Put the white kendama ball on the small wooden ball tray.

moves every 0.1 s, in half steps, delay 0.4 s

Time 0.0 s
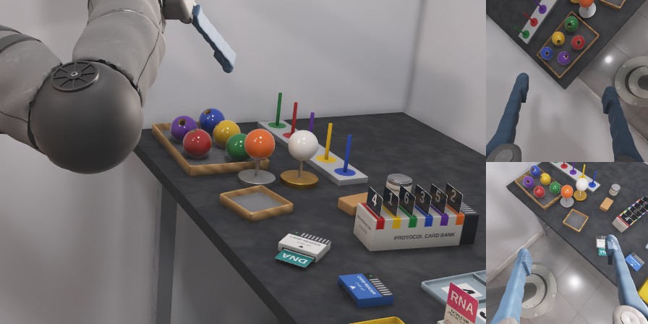C520 R483570539526573563596488474124e469554420 L445565655543590507449530420124e470506586

hold
R503506512500502500500
R510514531502506500500
R521526560504510500500
R530536585506516499497
R536546603506522499500
R539550610508528499493
R541552612510534497500
R543552612510536497492e533550627
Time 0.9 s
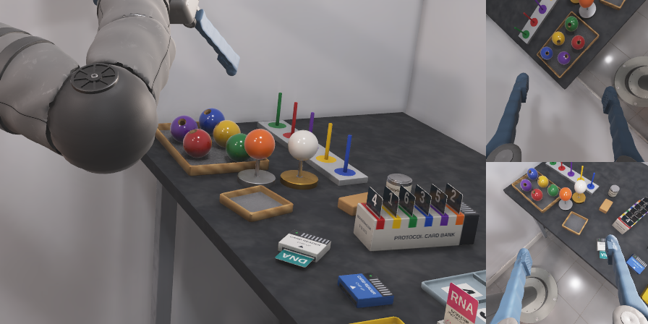C520 R486573545528572563595488471122e472555424 L445565655543590507449530420124e470506585

R545552612512538497500e523554632
R545552612512538497492e513556631
R547552609512540497500
R547554607512540497494
R548556607512540497500
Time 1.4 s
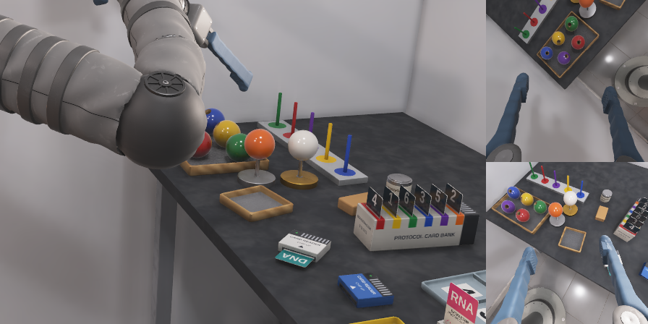C520 R496585570544568558585490448106e484565454 L445565655543590507449530420124e470506585

R550558605512538497497
R554558603512536497500
R558560600512534497500
R559562594512532497500
R562562587510528497500
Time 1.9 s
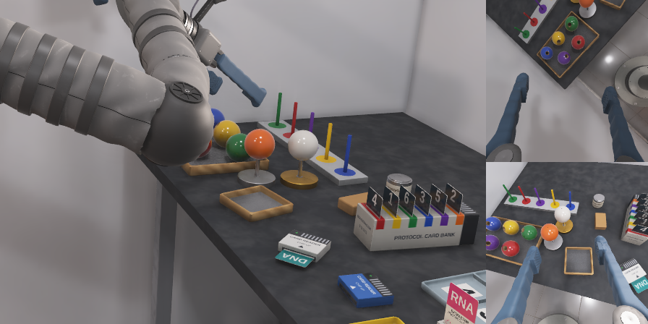C520 R506595591559564550568494427090e484573477 L445565655543590507449530420124e470506585

R558556570508522497500
R552546550506514497500
R535530528504508500500
R520514514
hold
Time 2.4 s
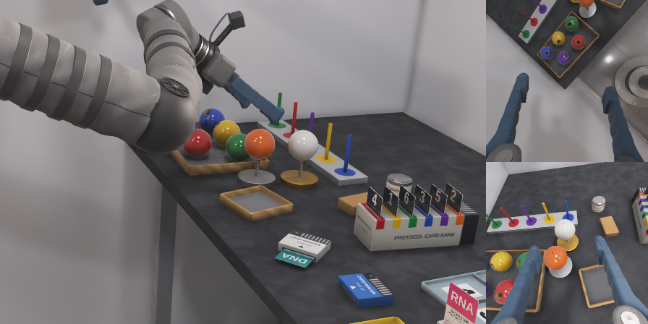C520 R518608612570560538549499413090e478579502 L445565655543590507449530420124e470506585

R502502500
hold
hold
R500500500
R504502502
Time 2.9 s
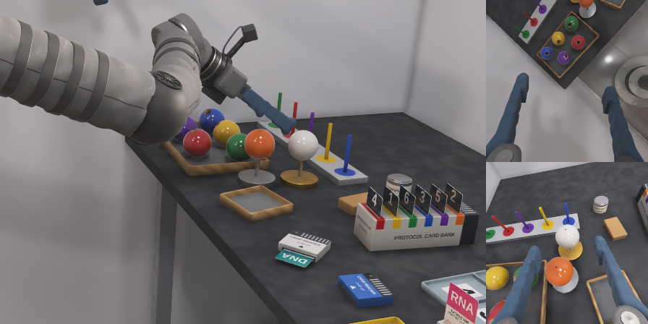C520 R524613617572559536544500410090e475579510 L445565655543590507449530420124e470506585

R515512508
R532526516
R552544528
R566556535
R568556534
R562550531
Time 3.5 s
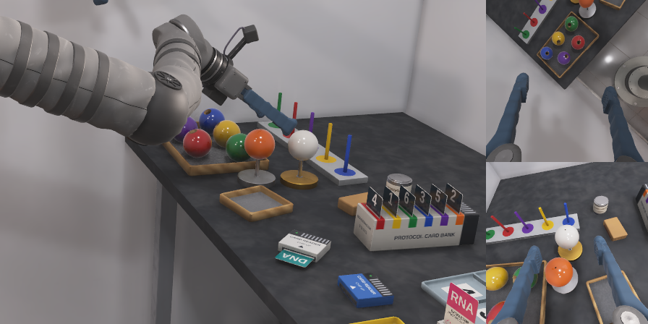C520 R525614617572559536544500410090e475579510 L445565655543590507449530420124e470506586

R549540525
R536530518
Re490490521
R508508503
hold
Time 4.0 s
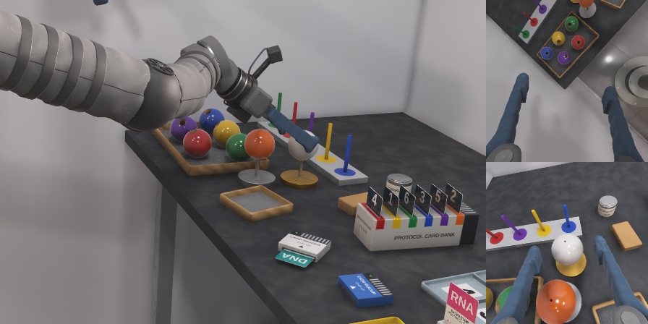C520 R539625624572559535544500410090e470576522 L445565655543590507449530420124e470506585

R502500500500500500460
R500500500500500500460
R500500500500500500460
R500500500
R500500500500500500460
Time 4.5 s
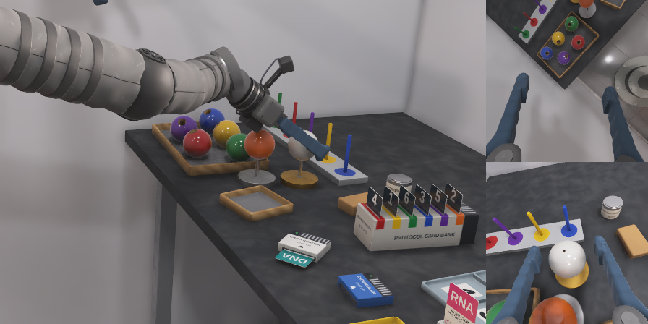C520 R542628626572559536544500410090e469575525 L445565655543590507449530420124e470506585

R500500500500500500460
R500500500500500500490
R500500500500500500490
R500500500500500500490
hold
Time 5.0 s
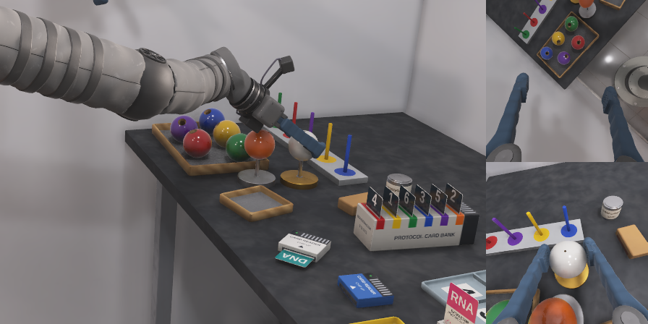C520 R543628626572559536544500410056e468575525 L445565655543590507449530420124e470506586

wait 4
R500480500
R500458500
R500430500
R498416496
R481418472500492500500
R461434440500486498500
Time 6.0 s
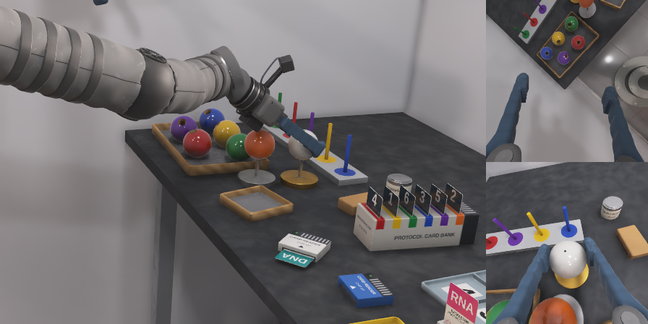C520 R542625626572559536544500410056e469574524 L445565655543590507449530420124e470506586

R443466408502476498500
R432494395502472498500e554522335
R429524391502468498500
R430546395502466498500
R437570407502468498500
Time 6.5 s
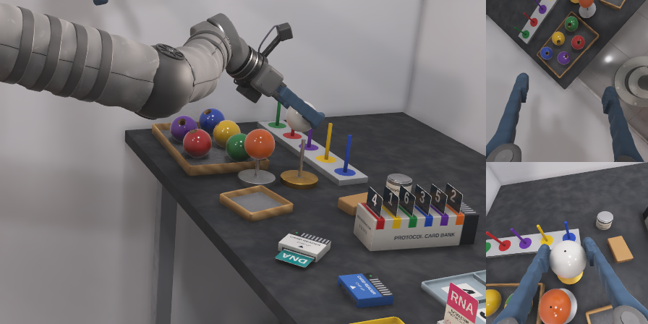C520 R538611620571558540549500413055e476571515 L445565655543590507449530420124e470506586

R445582420502470500500
R459582444502478500500
R474570465500484500500
R486544483
hold
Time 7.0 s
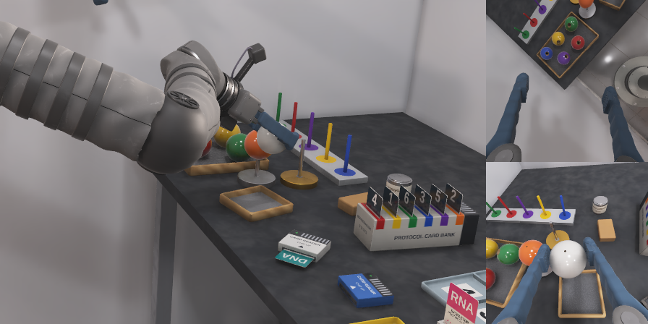C520 R524618598562555556567500426055e483577481 L445565655543590507449530420124e470506586

hold
R500502500
R500502500
R500504500
R500518500
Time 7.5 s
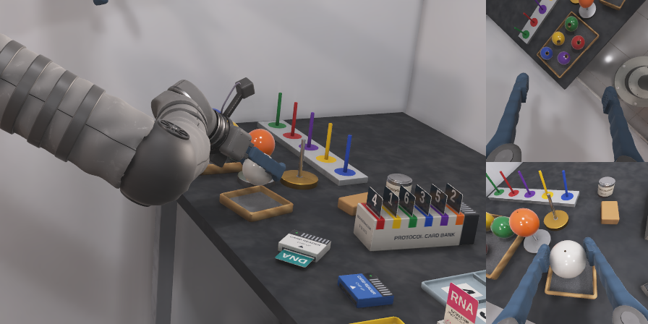C520 R519629592556555561574500432056e480582469 L445565655543590507449530420124e470506586

R500532502
R500544502
R500542500
R500536500
R498528500
R500516500
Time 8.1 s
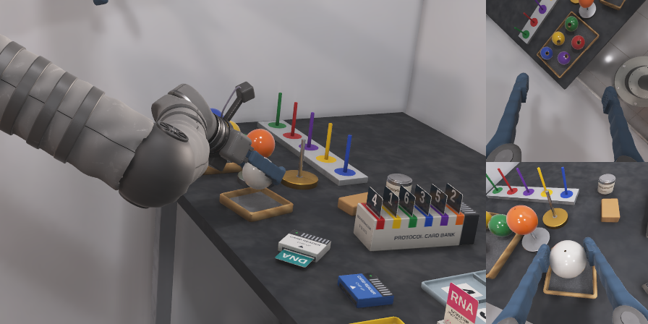C520 R519631592556556561574500432056e480584470 L445565655543590507449530420124e470506585

hold
hold
hold
R500500500500500500523
hold
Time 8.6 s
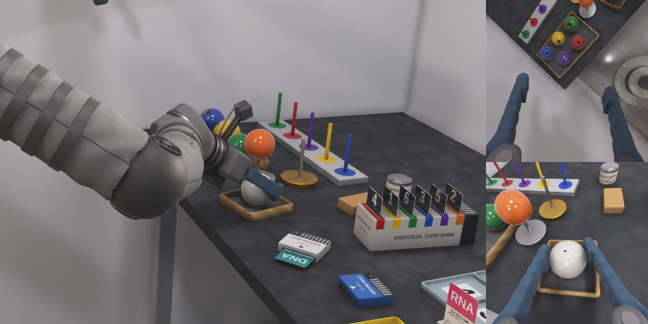C520 R519639592556555561574500432056e478588470 L445565655543590507449530420124e470506585

hold
hold
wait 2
R498490498
R495470494
R491442489500500500509
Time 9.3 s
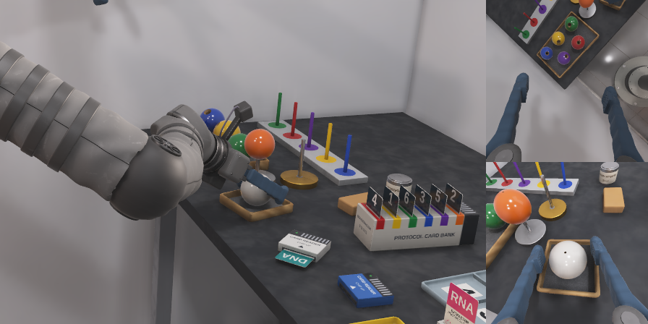C520 R519639592556555561574500432079e478588470 L445565655543590507449530420124e470506586

R484416480
R477400474500500500526
R472396467
R472408467500500500532
R475426471
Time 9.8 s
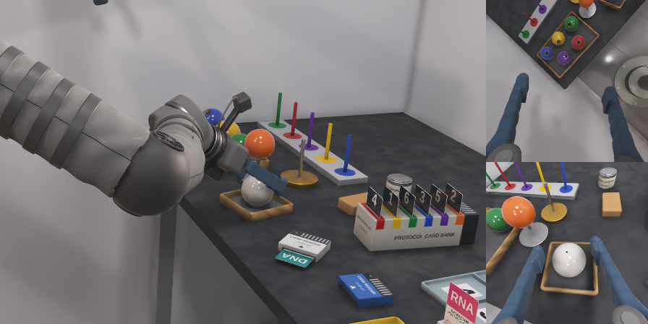C520 R518633591556555561574500432079e479586469 L445565655543590507449530420124e470506586

R482452480
hold
hold
hold
hold
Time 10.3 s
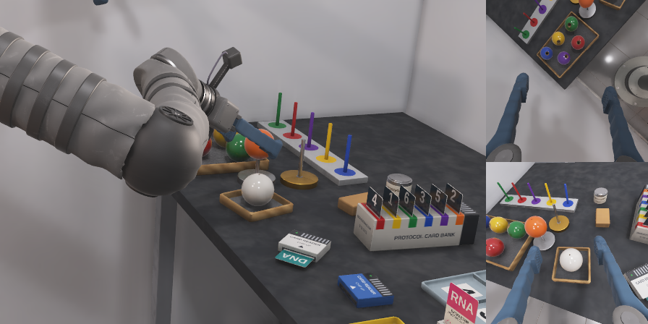C520 R513613585556555562574500432102e482576462 L445565655543590507449530420124e470506586

hold
hold
hold
hold
hold
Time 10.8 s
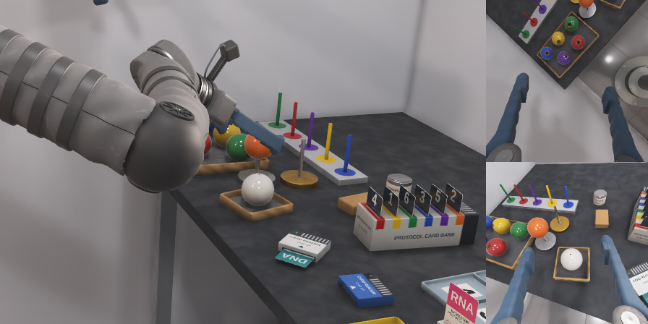C520 R512611584556555561574500432111e482574461 L445565655543590507449530420124e470506586

hold
hold
hold
hold
hold
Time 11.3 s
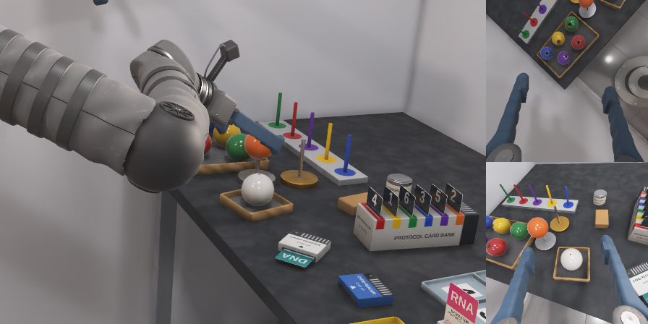C520 R512611584556555561574500432111e482574461 L445565655543590507449530420124e470506586

done
